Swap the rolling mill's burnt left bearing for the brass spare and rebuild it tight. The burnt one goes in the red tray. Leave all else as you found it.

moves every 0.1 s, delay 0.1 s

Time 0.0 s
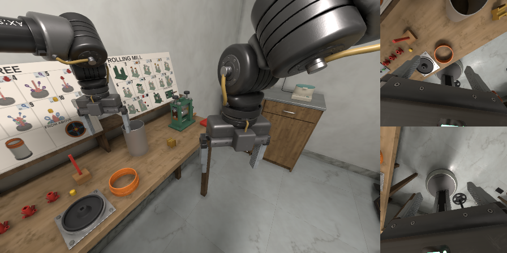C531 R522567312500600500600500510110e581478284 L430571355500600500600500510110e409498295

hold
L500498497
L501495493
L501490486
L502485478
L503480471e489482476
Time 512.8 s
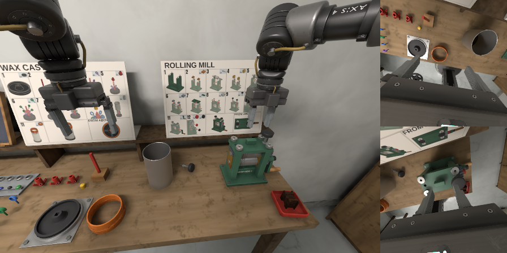C531 R557567359501600495599500515048e586493304 L432557333500600500600500510110e400487277

R464511500494437496500
R465513501495438495500
R466514502496438494500e456503505
R466515503497437493500e463506505
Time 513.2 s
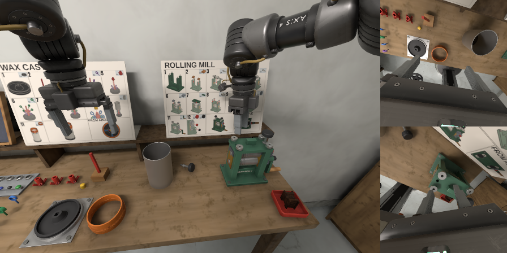C531 R543571359513599492555499584048e566492306 L432557333500600500600500510110e401487277

R466515504498437493500e471505503
R467516504500437493500e479504502
R466518505501437493500e489505504
R467520505503438494500e497506505
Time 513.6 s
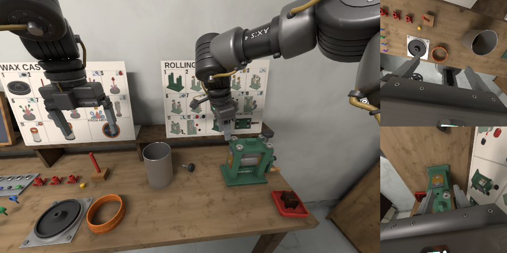C531 R530578360524597507473500596048e554494308 L432557333500600500600500510110e401487277

R466521506504437494500e505507507
R467524506506437496500e510506507
R467525505507438497500
R468528504507438499500e523510512
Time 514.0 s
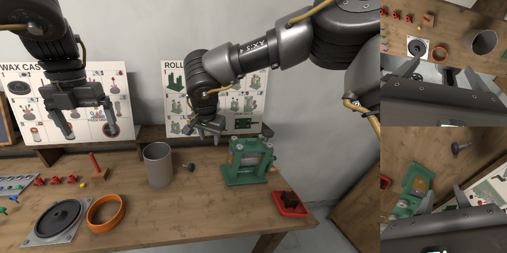C531 R516586363515594531410500544048e554496310 L432557333500600500600500510110e401487277

R470530502507438500500e532520519
R473533501507437502500
R477535500506437503500
R481536499506442504500
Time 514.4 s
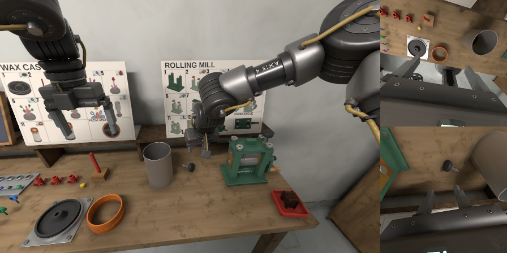C531 R505598364484590540407500462048e564503316 L432557333500600500600500510110e400487277

R486536498505451504500e540546524
R491533498503465504500
R496526499501480503500
R499517500
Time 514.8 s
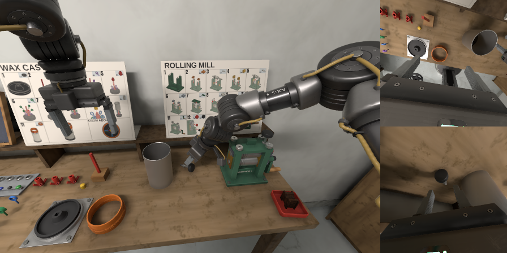C531 R499613363459587527446501416048e579521326 L432557333500600500600500510110e400487277

hold
R500502499500500500500
hold
hold
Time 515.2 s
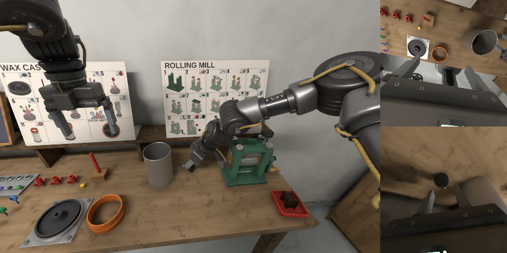C531 R499615363458587526448501415048e580523327 L432557333500600500600500510110e400487277

hold
R501504500
R502509500e504512504
R502516500e506520507
R501519500e505520507
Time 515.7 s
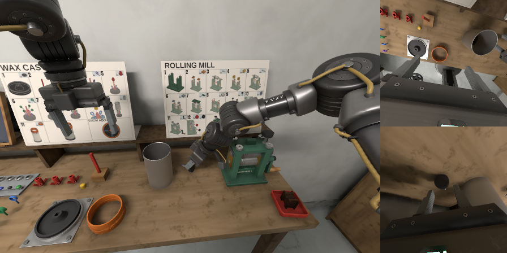C531 R500616363458587526448501415048e580524327 L432557333500600500600500510110e400487277

R500517500
R499513500
R499508499
R500505500
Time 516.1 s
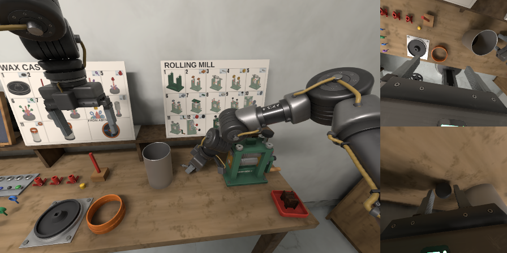C531 R500623363458587526448500415048e580530330 L432557333500600500600500510110e400487277

hold
R501501500
hold
R500500499500500500478
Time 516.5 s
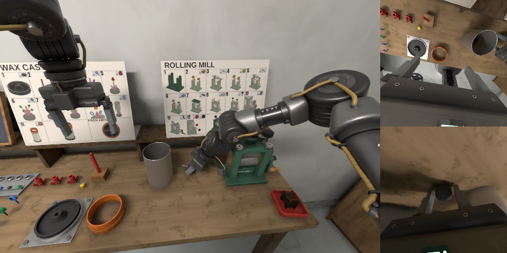C531 R500624363458587526448500415048e580531330 L432557333500600500600500510110e400487277

hold
hold
hold
hold
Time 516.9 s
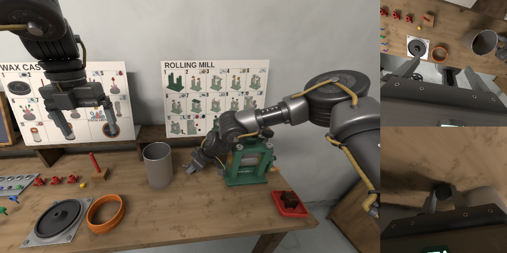C531 R500624363458587526448500415036e581531330 L432557333500600500600500510110e400487277

hold
R500496500
R500490500499499499500
R501478499498496497500
R503467498496492493500
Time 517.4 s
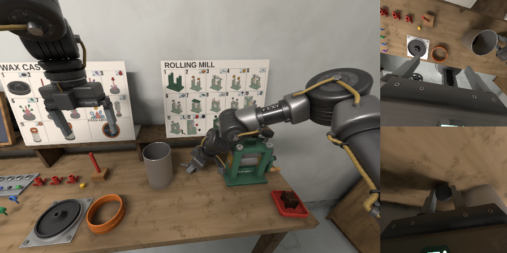C531 R500622363459588525448500414036e581530330 L432557333500600500600500510110e400487277

R507459497494486485500
R511455495491480478500
R516454494491476473500
R521452494492474471500
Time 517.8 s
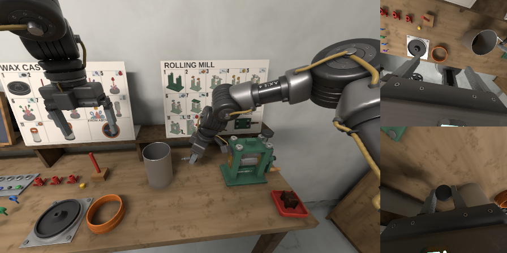C531 R504604361478597508472501404036e569513323 L432557333500600500600500510110e400487277

R526453494495474470500e441464474
R530453494497474470500e443473475
R534455494499475470500e447477473
R537457495502475470500
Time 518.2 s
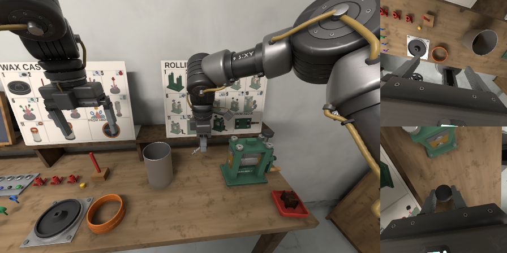C531 R513588359511599501502501400036e553503316 L432557333500600500600500510110e401487277

R539459496505474470500
R542460496508474470500
R542463497510475472500
R541468498510477475500
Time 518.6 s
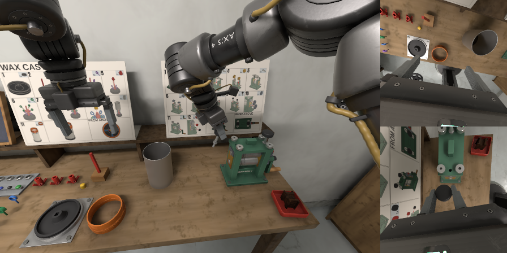C531 R529573358545588519536501407036e539492302 L432557333500600500600500510110e401487277

R536478499509481480500
R529489498507487486500
R519501498505493492500
R510509499503496497500
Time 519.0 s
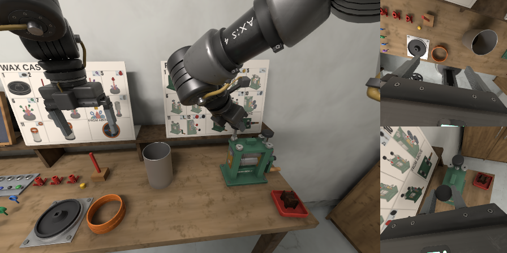C531 R541566357557572540557500418036e539484292 L432557333500600500600500510110e400487277

R504509500501498499500
hold
hold
hold
hold
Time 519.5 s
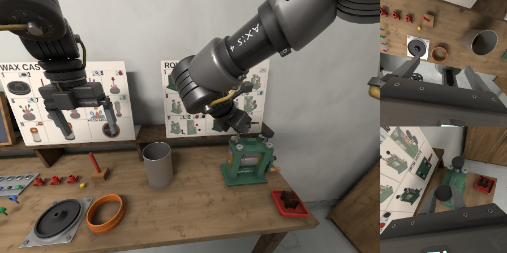C531 R543568357558570542559500419036e540484292 L432557333500600500600500510110e400487277

hold
hold
R500501500501500499500
R500503499
R500507499
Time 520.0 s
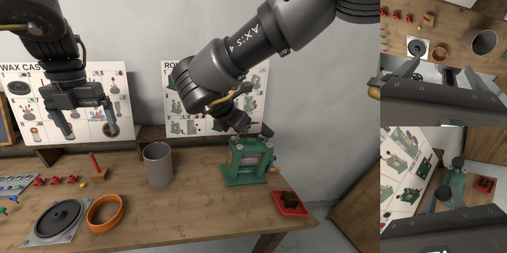C531 R543568357558569543559500419036e540484292 L432557333500600500600500510110e400487277

R500509500500500499500
R500509500
R500506500
R500503500
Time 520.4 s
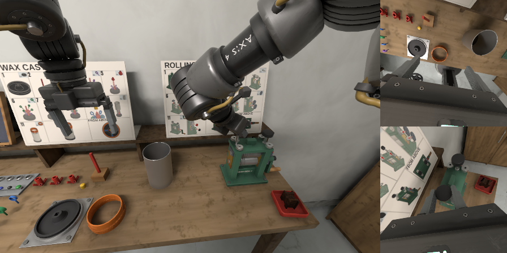C531 R543572357559569543559500419036e538486294 L432557333500600500600500510110e400487277

hold
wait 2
R500502500
R500504500
R500506500
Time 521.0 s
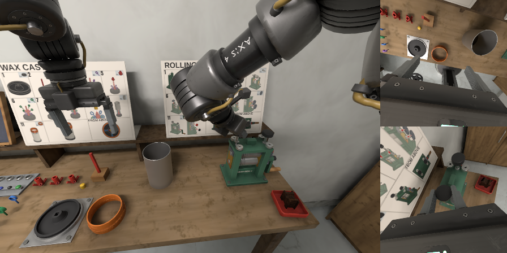C531 R543572357559569543559500419036e538487295 L432557333500600500600500510110e400487277

R500506500500500500512
hold
hold
hold
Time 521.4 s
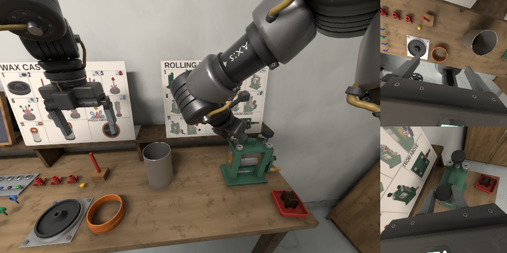C531 R543574357559569542559500419047e538487296 L432557333500600500600500510110e400487277

R500500500500500501500
R500500500496496506500e526497506
R500500499490492512500
R500501499484488519500e572496512
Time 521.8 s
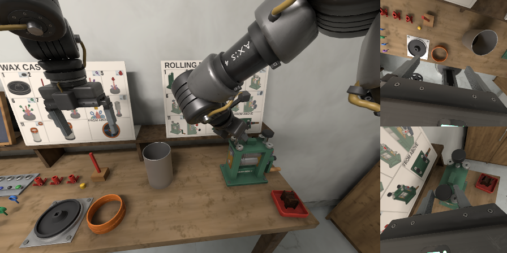C531 R543574357557571542560500420048e541487297 L432557333500600500600500510110e401487277

R500501499479486523500e580502513
R499501499477484524500
R499500499476484522500
R498500499477485519500
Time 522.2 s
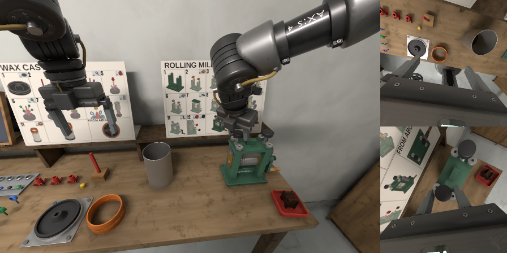C531 R542575357527592529573500432048e568487301 L432557333500600500600500510110e400487277

R498499499479487516500
R498500499484491511500
R499500499490494507478
R500500499495497503500
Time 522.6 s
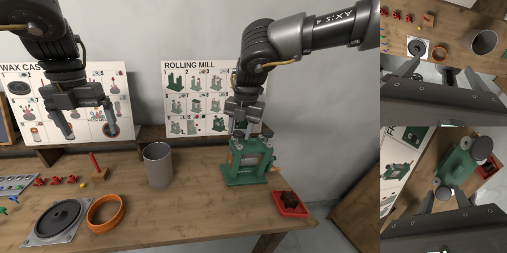C531 R542575356503600505584500446048e581492304 L432557333500600500600500510110e400487277

hold
hold
hold
hold
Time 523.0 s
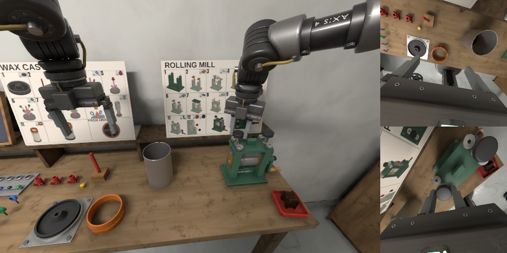C531 R542575356500600500586500449036e581493305 L432557333500600500600500510110e401487277

hold
hold
R500500499500525500500
R500500499500550500500
R500500499500565500500
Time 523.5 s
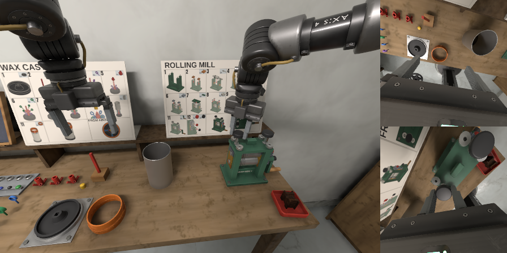C531 R542575356500600500574500433036e582493305 L432557333500600500600500510110e400487277

R500500499500566500500
R500500499500566500500
R500500500500566500500e503505504
R500500500500567500500e501502501
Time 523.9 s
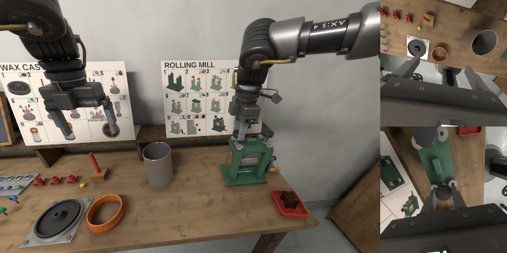C531 R542575356500600500495500400036e584497309 L432557333500600500600500510110e400487277

R500500500500567500500e500499499
R500500500500567500500e501500500
R500500501500566500500e500499499
R500500501500567500500e500501500
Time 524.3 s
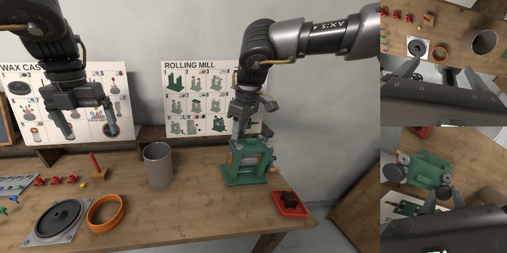C531 R542575356500600500413500451036e584498309 L432557333500600500600500510110e400487277

R501500501501567500500e500500499
R501500501501566500500e501500500
R501500501501567500500e500499500
R501500501500566500500e500500501
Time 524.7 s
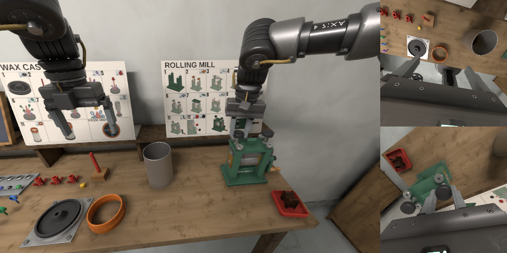C531 R542575356500600500404500526036e584498309 L432557333500600500600500510110e401487277

R501500501500566500500e500499500
R502500501500567500500e500500500
R502500501500567499500e500500499
R502500501500566499500e500501500
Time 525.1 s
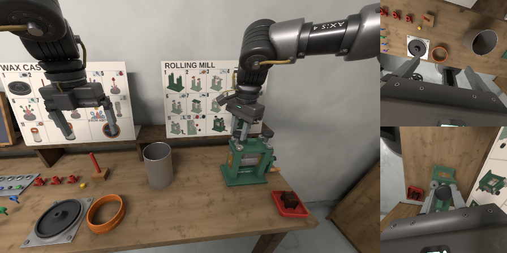C531 R542575356500600500460500592036e585498309 L432557333500600500600500510110e401487277

R502500500500567499500e500500500
R502500500500567499500e500500500
R502500500500566499500e499499499
R502500500500566499500e500500499
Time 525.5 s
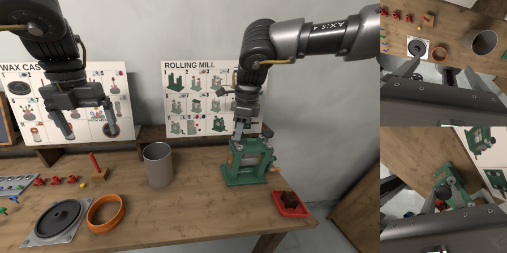C531 R541575356500600500546500589036e585498309 L432557333500600500600500510110e401487277

R502500499500567499500e500501500
R502500499500567500500e500500500
R502500499500563500500
R502500499500542500500
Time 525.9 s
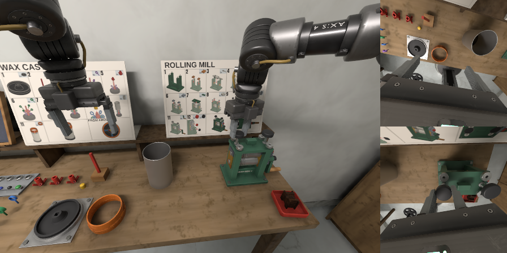C531 R542575356500600500598500520036e585498309 L432557333500600500600500510110e401487277

R501500499500519500500
hold
hold
hold
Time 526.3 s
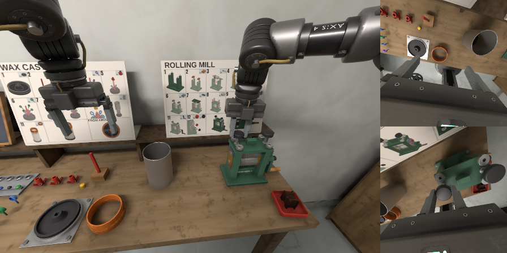C531 R542575356500600500600500493036e585499310 L432557333500600500600500510110e401487277

R501500499500499500512
hold
hold
hold
R500500500500486500500
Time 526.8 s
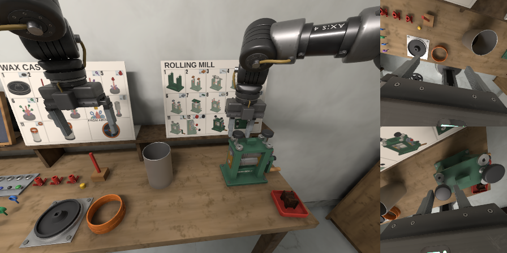C531 R542575356500600500600500493048e585499310 L432557333500600500600500510110e400487277

R500500500500463499500e495492495
R500500500500443499500
R500499499500434500500e492488491
R500499499499433500500
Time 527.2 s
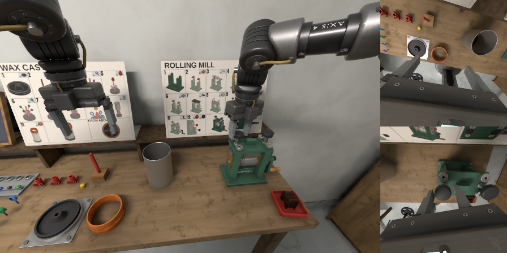C531 R542575356500600500590500544048e584497309 L432557333500600500600500510110e400487277

R500499500500433500500e497495496
R500500500500433500500e500500500
R500500500500433500500
R500500500500433500500e500500500
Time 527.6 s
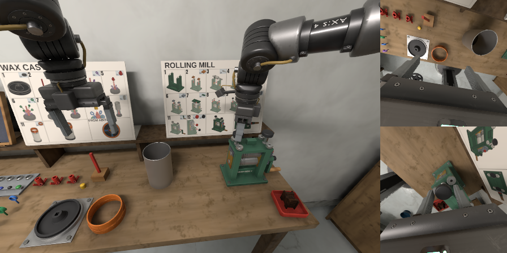C531 R542575356500600500510500599048e583495307 L432557333500600500600500510110e400487277

R500499500500433500500
R500500500500433500500e502502502
R500500500500433500500
R500500500500434500500e501502501
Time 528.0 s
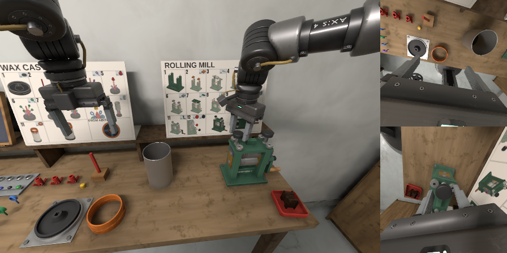C531 R542575356500600500428500570048e583495307 L432557333500600500600500510110e400487277

R500500500500433500500
R500500500500434500500e501502502
R500499500500433500500
R500500500500433500500e502501501
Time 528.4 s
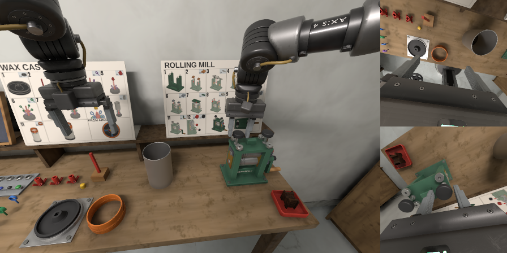C531 R542575356500600500400500499048e582495307 L432557333500600500600500510110e401487277

R500500500500433500500e501500500
R500500499500433500500e501502501
R500500500500433500500e501502501
R500500500500433500500
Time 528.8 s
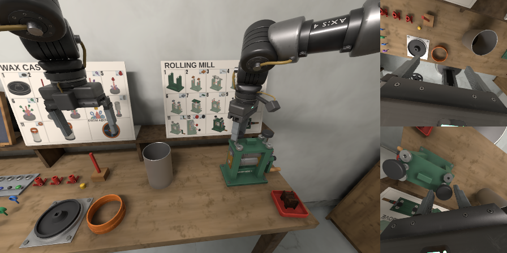C531 R542575356500600500439500421048e583495307 L432557333500600500600500510110e400487277

R500500500500434500500e500500500
R500500499500446500478
R500500500500470500500e502502502
hold
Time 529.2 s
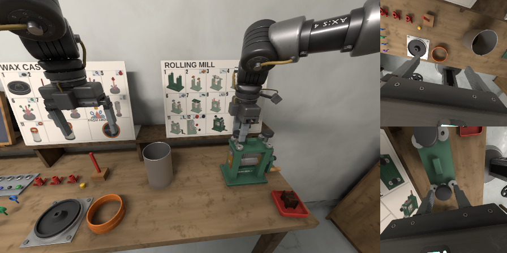C531 R542575356500600500516500401038e583495307 L432557333500600500600500510110e400487277

hold
hold
hold
R500500500500513500500
R500500500500537500500
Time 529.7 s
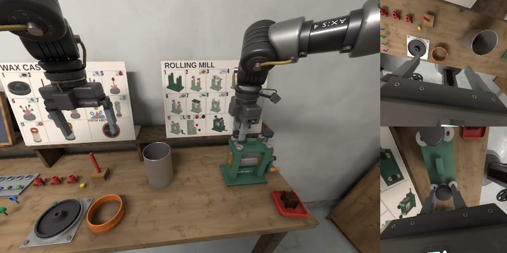C531 R542575356500600500516500401036e583495307 L432557333500600500600500510110e400487277

R500500500500558500500
R500500500500566500500e503505504
R500500500500566500500
R500500500500566500500e500499499
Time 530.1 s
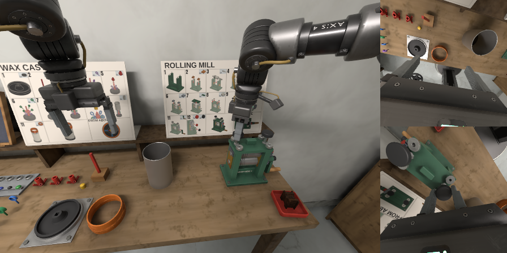C531 R542575356500600500436500423036e584498310 L432557333500600500600500510110e400487277

R500500501500567500500
R500500501500567500500e499498498
R501500501501566500500e500500499
R501500501501567500500e499498498
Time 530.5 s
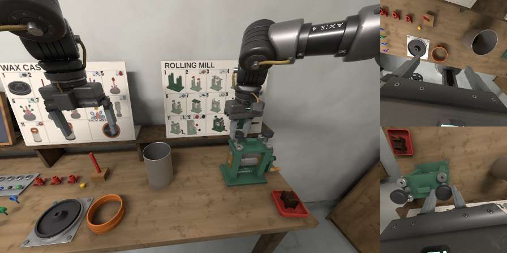C531 R542575356500600500400500491036e584498310 L432557333500600500600500510110e400487277

R501500501501568500500e501500500
R501500501500567500500e500498499
R501500501500566500500
R502500501501567500500e500499499
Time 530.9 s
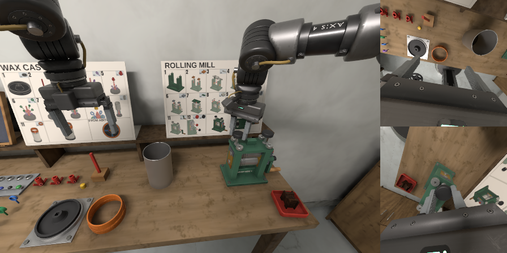C531 R542575356500600500431500572036e584498309 L432557333500600500600500510110e401487277

R502500501500568500500e500499499
R502500500500567499500e499497498
R502500500500566499500e500500500
R502500500500567499500e499499499
